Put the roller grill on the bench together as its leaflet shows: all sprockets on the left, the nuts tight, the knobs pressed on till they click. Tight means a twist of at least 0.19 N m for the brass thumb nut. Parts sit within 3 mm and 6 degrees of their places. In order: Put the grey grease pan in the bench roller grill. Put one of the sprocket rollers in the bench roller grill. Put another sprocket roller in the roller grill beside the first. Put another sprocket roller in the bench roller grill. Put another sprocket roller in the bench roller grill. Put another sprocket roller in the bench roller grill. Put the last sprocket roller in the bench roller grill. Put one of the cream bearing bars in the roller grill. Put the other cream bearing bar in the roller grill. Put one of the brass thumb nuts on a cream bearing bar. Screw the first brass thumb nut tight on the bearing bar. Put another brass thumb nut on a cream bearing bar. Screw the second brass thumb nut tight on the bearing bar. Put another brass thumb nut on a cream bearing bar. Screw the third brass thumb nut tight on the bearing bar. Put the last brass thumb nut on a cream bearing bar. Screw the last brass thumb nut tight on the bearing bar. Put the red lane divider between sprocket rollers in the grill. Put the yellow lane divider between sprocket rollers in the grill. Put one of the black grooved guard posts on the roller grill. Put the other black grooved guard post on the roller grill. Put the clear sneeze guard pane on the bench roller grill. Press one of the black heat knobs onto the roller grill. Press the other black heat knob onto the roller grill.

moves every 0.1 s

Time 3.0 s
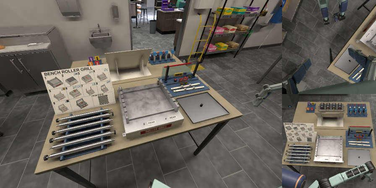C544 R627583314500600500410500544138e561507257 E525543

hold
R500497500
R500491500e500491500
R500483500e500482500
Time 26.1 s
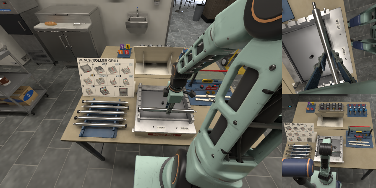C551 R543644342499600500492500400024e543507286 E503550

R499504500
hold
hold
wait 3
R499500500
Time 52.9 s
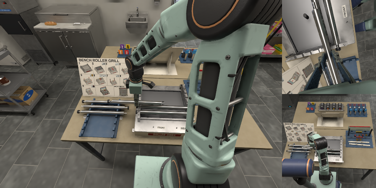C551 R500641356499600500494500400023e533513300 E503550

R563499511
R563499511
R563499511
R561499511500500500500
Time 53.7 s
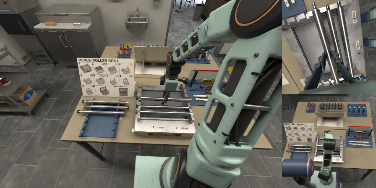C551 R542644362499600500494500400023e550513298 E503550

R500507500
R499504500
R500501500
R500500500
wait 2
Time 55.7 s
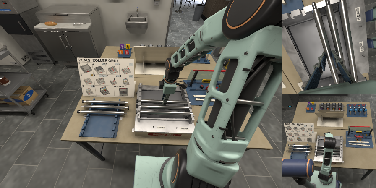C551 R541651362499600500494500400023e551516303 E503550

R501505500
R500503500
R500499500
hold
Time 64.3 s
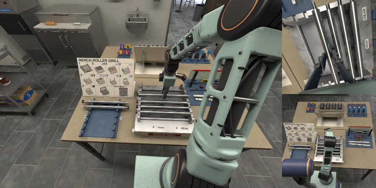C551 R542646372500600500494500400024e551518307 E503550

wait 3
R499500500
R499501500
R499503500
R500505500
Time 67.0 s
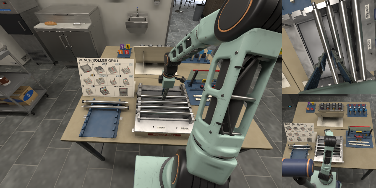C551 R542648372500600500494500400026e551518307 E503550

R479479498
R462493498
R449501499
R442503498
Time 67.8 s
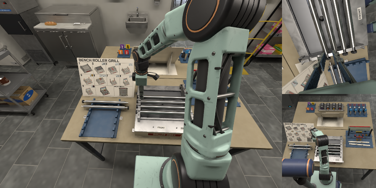C551 R505643371501600500494500400028e534519310 E503550

R439505497500500501503
R439507498
R440508498
R440509497
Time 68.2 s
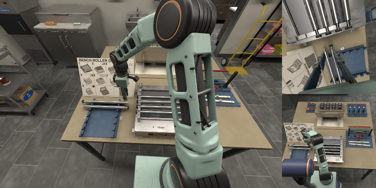C551 R475646371501600500494500400031e521525316 E503550

R440509497
R440508498
R440508498
R447510498
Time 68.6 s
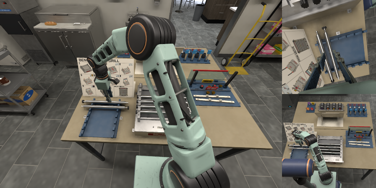C551 R449650370501600500494500400031e506535321 E503550

R460512498
R474512499
R489511500
R498508500
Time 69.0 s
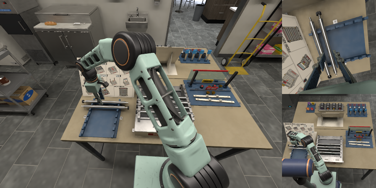C551 R437654369501600500494500400031e497542322 E503550

R501505501
R501503500
R500502500
hold
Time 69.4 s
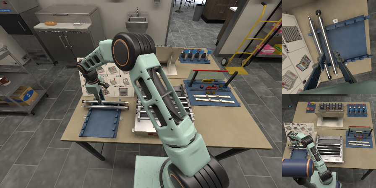C551 R436656370500600500494500400031e497543323 E503550

hold
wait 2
R500511499
R500522499
R500528500
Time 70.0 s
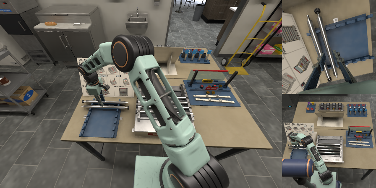C551 R436660369500600500494500400031e496545324 E503550

R500527500
R500527500
R500525500
R500515500
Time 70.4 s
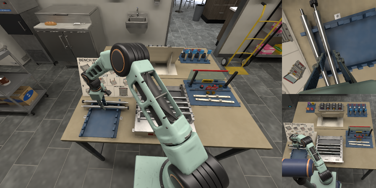C551 R437673369500600500494500400031e494551326 E503550

hold
hold
R500500500500500500483
R500500500
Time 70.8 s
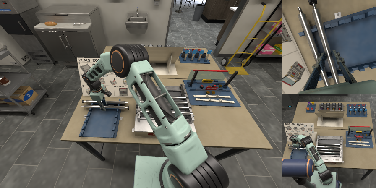C551 R436674369500600500494500400029e493552327 E503550

hold
hold
hold
hold
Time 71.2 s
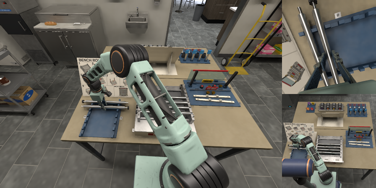C551 R436674369500600500494500400024e493552327 E503550

R500483500
R501466500
R506449501500505500500
R515445502499512500500
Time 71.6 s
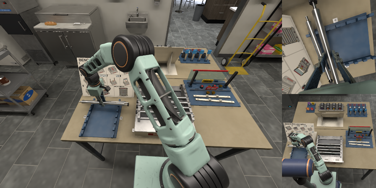C551 R438658370500600500489500401023e497544323 E503550

R528454504499523500500
R539469505499533499500
R544478506500538499500
R545483507500538499500
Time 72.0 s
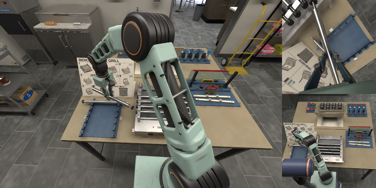C551 R455645371500600501443500418023e506531317 E503550

R546487506499538499500
R545490506499537500500
R545492506500537499500
R545493506500538499500
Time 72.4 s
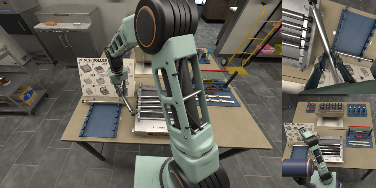C551 R474641374500600500408500462023e513523311 E503550

R544494506499538499500
R545494507499538500500
R544495506500537500500
R544497506500537499500
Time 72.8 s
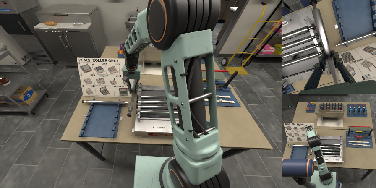C551 R494639376499600500402499518023e518519308 E503550

R545499506500538499500
R545500506500538499500
R545501506500538499500
R543502506500537499500
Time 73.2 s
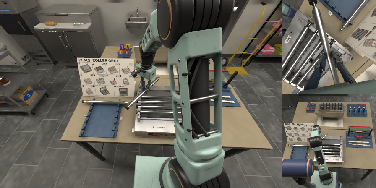C551 R511639378500600500423500564023e522518307 E503550

R544503506500537500500
R545503506500537500500
R544503506500537499500
R543504506500537499500
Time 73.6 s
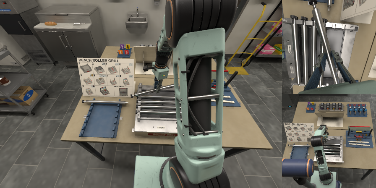C551 R533641381500600500477500597023e525519309 E503550

R536505505500530500500
R528506504500523500500
R515508502500513499500
R505509500
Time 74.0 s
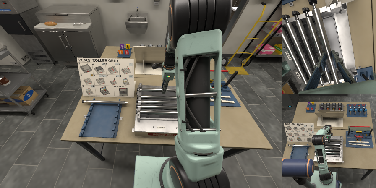C551 R543644382500600500506500600023e527521313 E503550

R500507500500501499500
R500504500
hold
R500500500
hold
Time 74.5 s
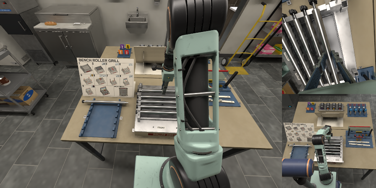C551 R543646382501600499506500600023e526522314 E503550

R500500500500500501500
hold
hold
hold
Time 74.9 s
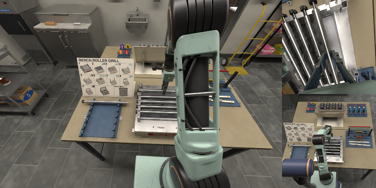C551 R543646382500600499506501600023e527522314 E503550

hold
R499499500
R499500501
R499502501
R499504500
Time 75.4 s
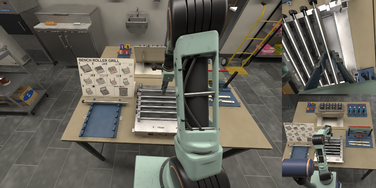C551 R542646382500600499506501600023e527523315 E503550

R500504500
R500504500
R500504500
R500505500
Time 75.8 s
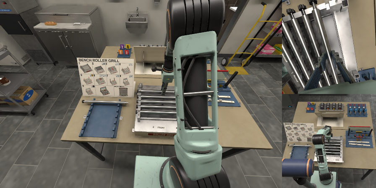C551 R542649382500600499506501600023e527523316 E503550

R500505499
R500504500
R500504500
R500504500
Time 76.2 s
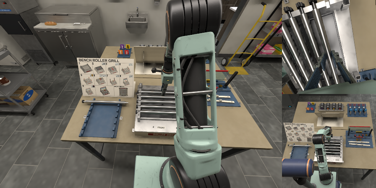C551 R542651382500600499506501600023e527524317 E503550

hold
hold
R499501500500500500510
R499501500500500500504
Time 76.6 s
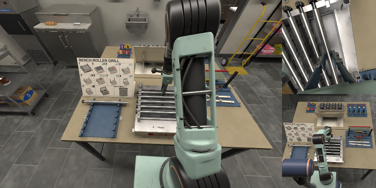C551 R542651383500600500506500600024e526525317 E503550

hold
R500501499
R500498499
R500485499
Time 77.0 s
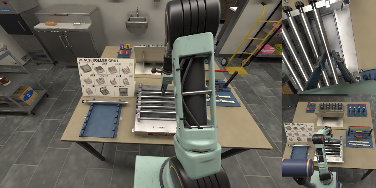C551 R542651382500600500506500600027e526525317 E503550

R499471500
R492469500
R481479499
R463496499
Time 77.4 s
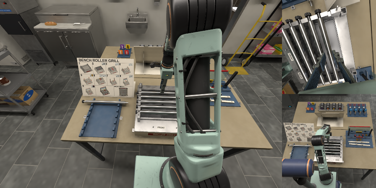C551 R538640382500600500506500600028e525520311 E503550

R449509499
R440509498
R439503498
R437499497
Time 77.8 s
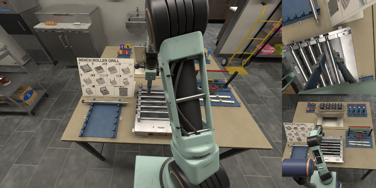C551 R517643382500600500506500600028e515522310 E503550

R438500498500500500503
R437504498
R439507498
R438508498
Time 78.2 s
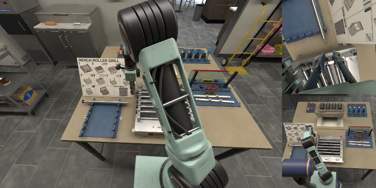C551 R490644382501600499506501600031e503526310 E503550

R439509498
R437510498
R437510497
R438509498501500501500
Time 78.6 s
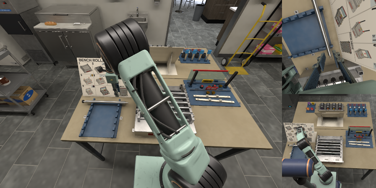C551 R463647381501600499506501600031e490535311 E503550

R440509498
R452511499
R465513499
R483512500
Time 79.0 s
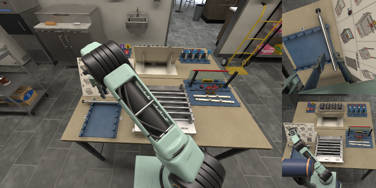C551 R438653380501600500506500600031e480547312 E503550

R495510500
R500507500
R500504501
R500502501
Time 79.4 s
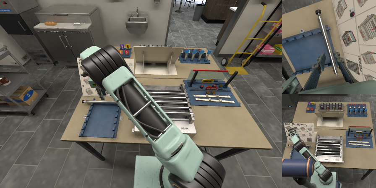C551 R437656381500600500506500600031e479549313 E503550

hold
hold
hold
hold
R500511499
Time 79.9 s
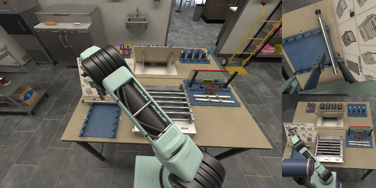C551 R437656381500600500506500600031e479549313 E503550

R501522499
R501527499
R500528500
R499527500
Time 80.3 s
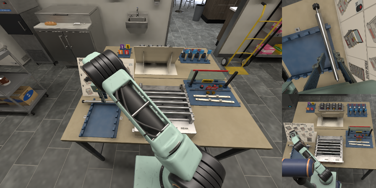C551 R437667380500600500506500600031e478554315 E503550

R500525500
R500515500
hold
hold
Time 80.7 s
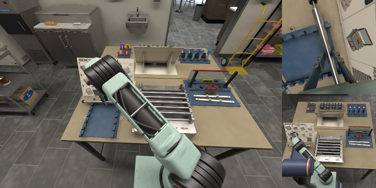C551 R437674380500600500506500600031e476558316 E503550

R501500500500500500484
hold
hold
hold
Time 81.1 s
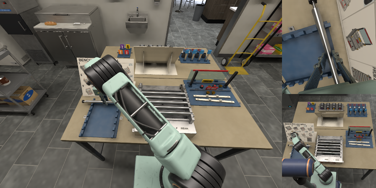C551 R437674381500600500506500600024e477557316 E503550

hold
hold
R500484499
R502467500
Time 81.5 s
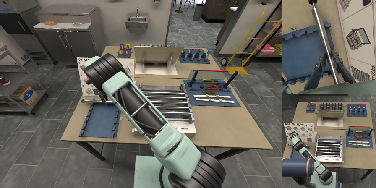C551 R437670380500600500506500600024e477556316 E503550

R513452502
R528449504
R540451506
R546458506
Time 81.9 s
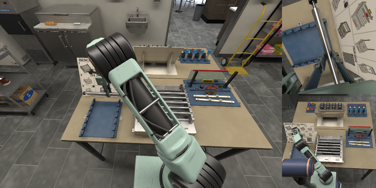C551 R447651382499600501506499600024e485541312 E503550

R552470506
R558480507
R562490508
R562496508
